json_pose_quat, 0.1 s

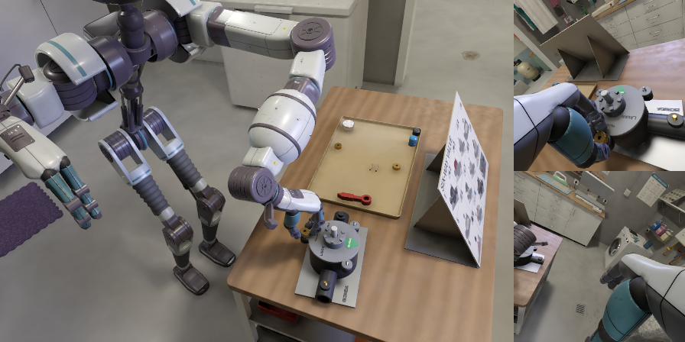R 496 -455 1293, 0 0 -100, 100 0 0, 119, tips 21 -14 152, 30 130 154, 6 130 155. L 721 -50 922, 0 1 -100, -46 -89 0, 20, tips 22 -36 154, 34 -78 155, 9 -75 155. Base. Camera 1124 -569 1795, -52 49 -69, 76 64 -12
{"right": {"position": [0.496, -0.455, 1.293], "rotation": [0.000, 0.707, 0.707, 0.000], "gripper": 0.119, "thumb": [0.021, -0.014, 0.152], "index": [0.030, 0.130, 0.154], "middle": [0.006, 0.130, 0.155]}, "left": {"position": [0.721, -0.050, 0.922], "rotation": [0.003, -0.972, 0.234, 0.001], "gripper": 0.020, "thumb": [0.022, -0.036, 0.154], "index": [0.034, -0.078, 0.155], "middle": [0.009, -0.075, 0.155]}, "base": [0.000, 0.000, 0.000]}

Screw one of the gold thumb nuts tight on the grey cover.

{"left": {"position": [0.720, -0.049, 0.922], "rotation": [-0.001, -0.913, 0.408, 0.001], "gripper": 0.018, "thumb": [0.022, -0.034, 0.153], "index": [0.034, -0.071, 0.154], "middle": [0.009, -0.075, 0.154]}}
